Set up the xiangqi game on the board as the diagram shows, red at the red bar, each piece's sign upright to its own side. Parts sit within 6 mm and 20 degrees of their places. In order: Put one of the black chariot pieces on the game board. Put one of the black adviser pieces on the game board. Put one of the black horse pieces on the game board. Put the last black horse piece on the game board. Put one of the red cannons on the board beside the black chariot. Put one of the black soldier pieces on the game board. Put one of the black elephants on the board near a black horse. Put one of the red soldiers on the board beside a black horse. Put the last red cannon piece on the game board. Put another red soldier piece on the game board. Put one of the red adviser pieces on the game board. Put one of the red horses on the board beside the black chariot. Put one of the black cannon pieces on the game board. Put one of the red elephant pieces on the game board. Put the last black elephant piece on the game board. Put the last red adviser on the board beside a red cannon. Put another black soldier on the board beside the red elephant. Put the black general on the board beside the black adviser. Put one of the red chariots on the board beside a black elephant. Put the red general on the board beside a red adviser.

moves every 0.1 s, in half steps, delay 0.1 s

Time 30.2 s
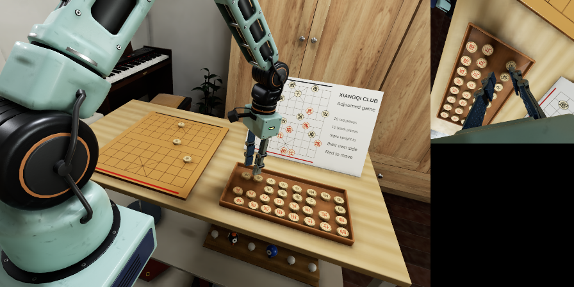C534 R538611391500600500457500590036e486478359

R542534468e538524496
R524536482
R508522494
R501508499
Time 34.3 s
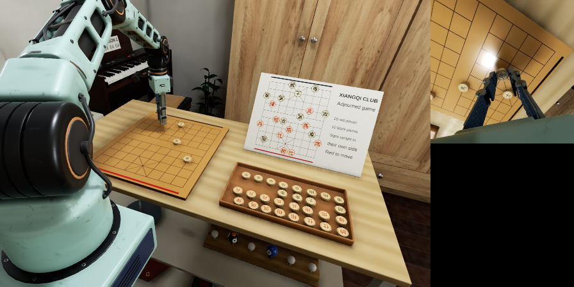C534 R449616469501600499457501590029e440512389

R491530510
R500522503501500501510
R500512500501500501506
R500504500
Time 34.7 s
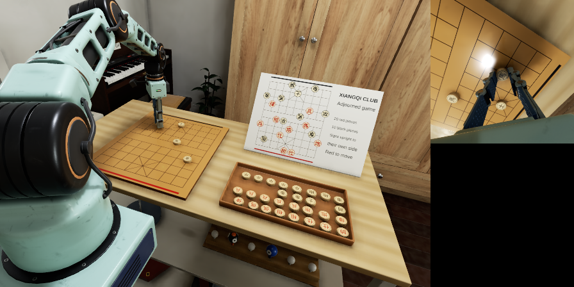C534 R446622472500600500458500591030e440520391

hold
hold
hold
R500478500
R503458497
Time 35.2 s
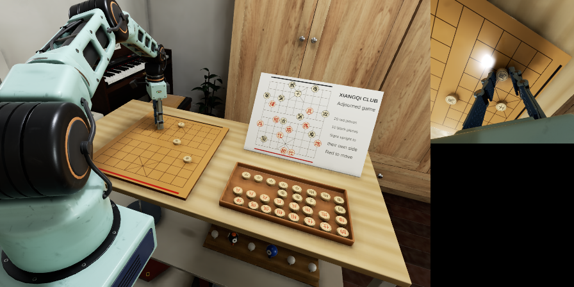C534 R446622472500600500458500591035e440520391

R522452482500504500500
R545458465499512499500
R569468447499518499500e508430473
R585480432500522500500e514430472
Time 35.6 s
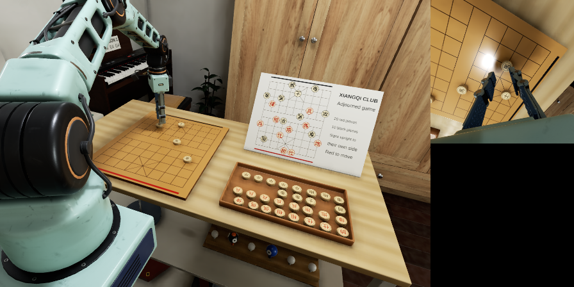C534 R451613468500600500462500592035e441509388

R595486421500526500500
R598490421500528500500
R599492420499530499500
R599494420497528500500
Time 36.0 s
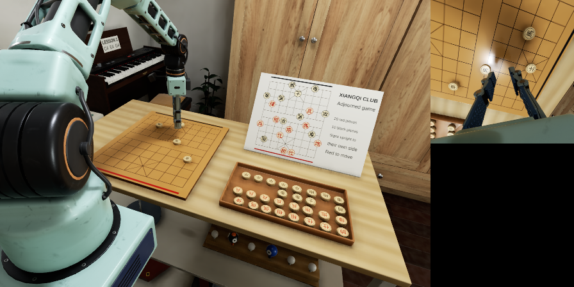C534 R471610452500600501480499598035e446494381

R598496421497528500500
R602498419499528499500
R600498418499528499500
R602498417499530499500
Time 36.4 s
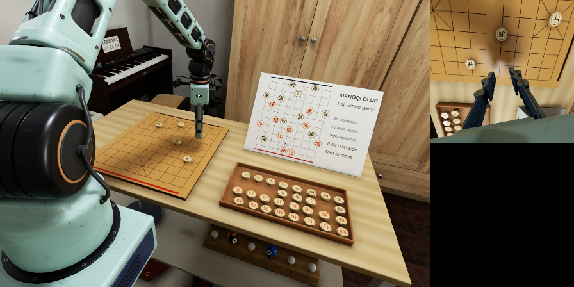C534 R494609434500600500501500600035e455486376

R600498418500530500500
R600500418500528500500
R596500420497528500500
R599502420497528500500
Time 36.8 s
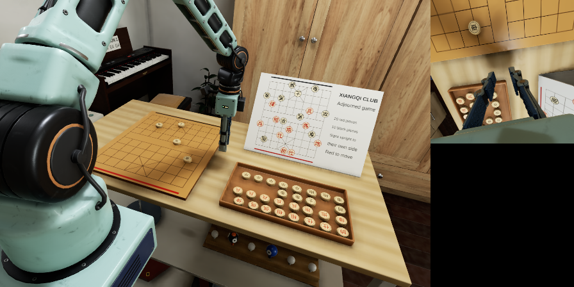C534 R513609418500600501521499598035e466482371

R602502417499530499500
R602502417500530500500
R599502420500528500500e555514487
R598504421499528499500
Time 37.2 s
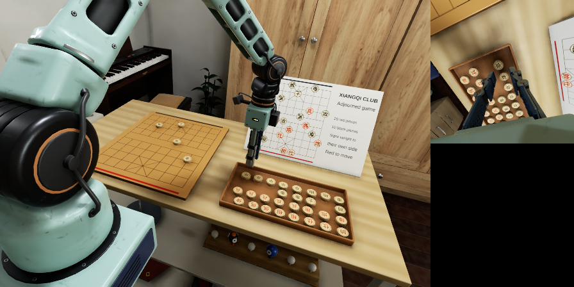C534 R536609400500600500543500590035e479483367

R600506418499528499500
R599508420501528499500
R600510418501528499500
R596514420499528499500
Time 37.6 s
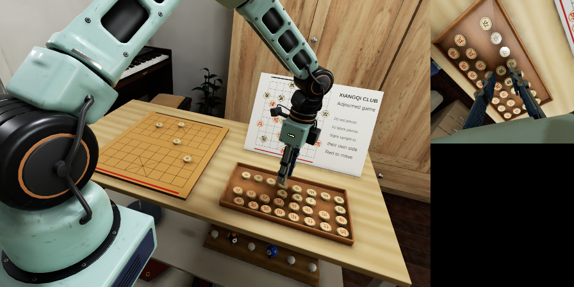C534 R560610381500600500563500578035e493488364

R584520430499526499500
R569524444501522499500
R546528463501514499500
R528530477500510497500
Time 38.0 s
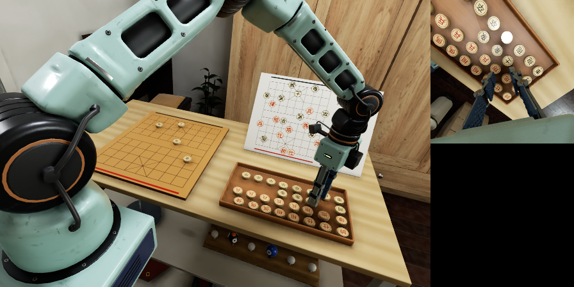C534 R579614366499600500577501564035e507496359

R512522489
hold
R499500501500500500500
R500498503
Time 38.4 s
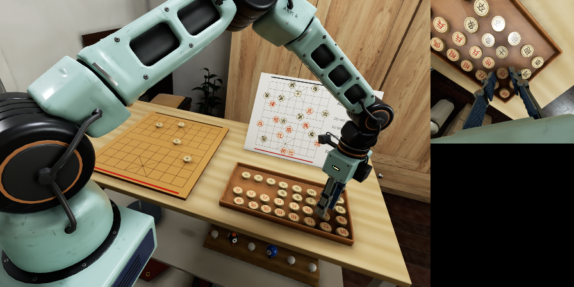C534 R583619362500600500580500560035e511500358

hold
R500500500
R499506499
R499512499
